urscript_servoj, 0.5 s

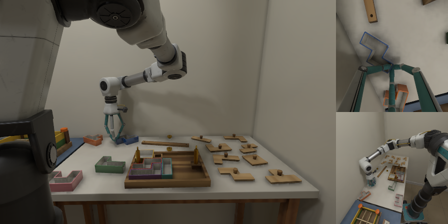R joints 67 40 -85 82 -107 77 110, 549 -171 31, 2 -1 -100, -39 92 -1, 1, tips 0 -10 199, 4 2 200, -5 3 200. Torso joints 503. Base. Camera -336 -196 382, 93 -29 -24, -30 -95 -1
servoj([1.1702, 0.6980, -1.4904, 1.4264, -1.8762, 1.3425, 1.9273])
rq_move(254)
set_thumb([0.000, -0.010, 0.199])
set_index([0.004, 0.002, 0.200])
set_middle([-0.005, 0.003, 0.200])
set_torso([0.503])
set_base([0.000, 0.000, 0.0000])

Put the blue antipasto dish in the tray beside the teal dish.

servoj([1.2170, 0.8752, -1.4980, 1.6512, -1.8377, 1.3831, 1.6011])
rq_move(177)
set_thumb([0.000, 0.022, 0.184])
set_index([-0.035, -0.020, 0.175])
set_middle([0.032, -0.018, 0.176])
